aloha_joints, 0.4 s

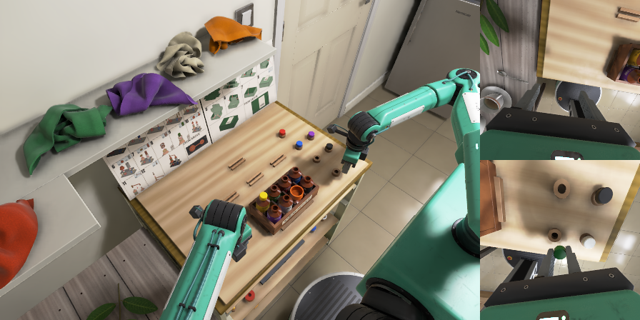R joints 86 62 -94 134 -97 86 -127, 407 -245 61, 0 0 -100, 35 -94 0, 23. L joints 133 68 -124 133 106 -85 60, 407 304 184, 0 0 -100, 1 -100 0, 80. Torso joints 553. Base. Camera 163 466 953, 47 -40 -79, -68 -74 -3
[2.322, 1.179, -2.158, 2.313, 1.849, -1.482, 1.047, 0.73, 1.499, 1.075, -1.633, 2.345, -1.687, 1.505, -2.221, 0.21, 0.553, 0.000, 0.000, 0.000]

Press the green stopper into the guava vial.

[2.321, 1.179, -2.158, 2.313, 1.848, -1.481, 1.046, 0.73, 1.617, 0.891, -1.538, 2.274, -1.506, 1.606, -2.112, 0.11, 0.554, 0.000, 0.000, 0.000]
